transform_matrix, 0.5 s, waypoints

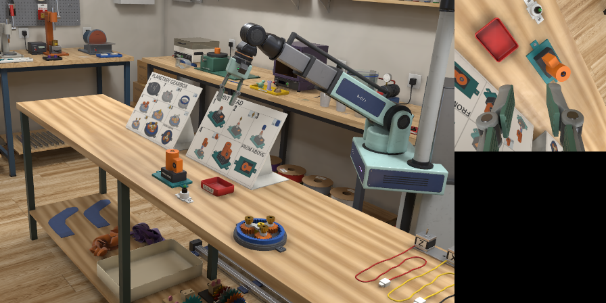R 650 259 331, 32 11 -94, 92 19 34, 32. Base. Camera 504 1917 707, 8 -94 -32, -99 -10 5
matrix: -0.219 0.920 0.324 0.650 0.975 0.193 0.110 0.259 0.039 0.340 -0.940 0.331; gripper: 0.032
base: 0.000 0.000 0.000

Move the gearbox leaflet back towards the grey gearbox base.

matrix: -0.355 0.875 0.328 0.721 0.935 0.338 0.110 0.093 -0.015 0.345 -0.938 0.330
